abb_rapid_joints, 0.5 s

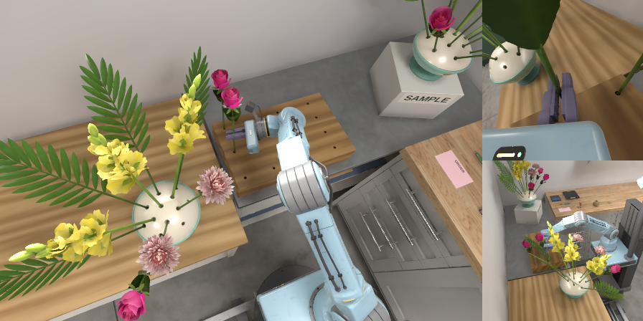R joints -18 50 -36 91 -38 -115 -85, 671 135 968, 25 94 -25, 94 -29 -15, 5. Torso joints 451. Base. Camera 269 315 1793, 34 -20 -92, -36 -93 7
MoveAbsJ [-17.7,50.4,-36.3,91.3,-37.9,-115.0,-85.2], vmax, fine, tool0;
g_MoveTo 5.2;
Set_torso [450.7];
Set_base [0.0,0.0,0.0];

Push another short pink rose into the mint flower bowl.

MoveAbsJ [-18.0,44.7,-36.1,92.8,-39.3,-118.6,-85.7], vmax, fine, tool0;
g_MoveTo 6.7;
Set_base [0.0,0.2,0.0];
